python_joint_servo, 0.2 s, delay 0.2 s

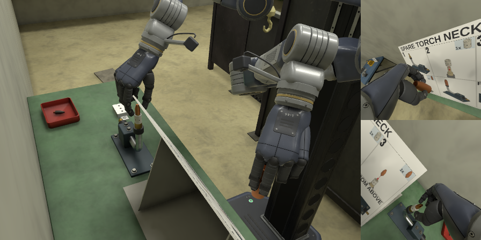R joints 35 104 -96 104 70 -59 60, 508 -68 185, 0 -1 -100, 95 31 0, 13, tips 15 27 124, 15 67 125, 6 44 74, -10 40 65, -21 39 59. L joints -55 65 63 128 -69 -92 -21, 402 268 207, 0 0 -100, -77 -64 0, 17, tips 15 -30 124, 24 -61 126, 6 -61 125, -10 -43 56, -22 -42 51. Torso joints 572. Base. Camera 720 545 607, -39 -72 -58, -89 45 4
right.servo_j([0.618, 1.815, -1.682, 1.819, 1.222, -1.029, 1.050])
right.gripper.move(0.013)
right.move_thumb(0.015, 0.027, 0.124)
right.move_index(0.015, 0.067, 0.125)
right.move_middle(0.006, 0.044, 0.074)
right.move_ring(-0.010, 0.040, 0.065)
right.move_little(-0.021, 0.039, 0.059)
left.servo_j([-0.956, 1.127, 1.097, 2.240, -1.199, -1.605, -0.358])
left.gripper.move(0.017)
left.move_thumb(0.015, -0.030, 0.124)
left.move_index(0.024, -0.061, 0.126)
left.move_middle(0.006, -0.061, 0.125)
left.move_ring(-0.010, -0.043, 0.056)
left.move_little(-0.022, -0.042, 0.051)
torso.move(0.572)
base.move(0.000, 0.000, 0.000)

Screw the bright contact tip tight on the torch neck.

right.servo_j([0.718, 1.661, -1.579, 1.659, 1.662, -0.910, -0.010])
right.move_middle(0.006, 0.044, 0.073)
right.move_ring(-0.010, 0.040, 0.066)
left.servo_j([-0.957, 1.125, 1.098, 2.240, -1.198, -1.604, -0.356])
left.gripper.move(0.002)
left.move_thumb(0.017, -0.045, 0.120)
left.move_index(0.022, -0.052, 0.123)
left.move_middle(0.006, -0.054, 0.123)
left.move_ring(-0.010, -0.044, 0.056)
